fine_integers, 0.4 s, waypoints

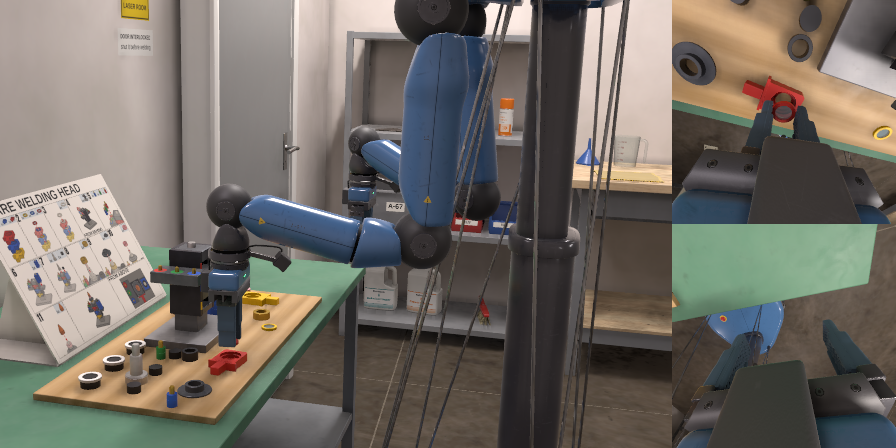R 292 -325 970, 0 0 -100, 0 -100 0, 94. L 387 279 921, 0 0 -100, 13 -99 0, 29. Base. Camera -88 1485 1395, 23 -95 -21, -97 -24 3
29210,-32467,97004,31407,13,46,9400,38685,27907,92136,31323,2122,-16,2881,0,0,0

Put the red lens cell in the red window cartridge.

29212,-32488,97000,31409,13,47,9400,38652,27983,91321,31324,2120,-8,2576,-2,15,2
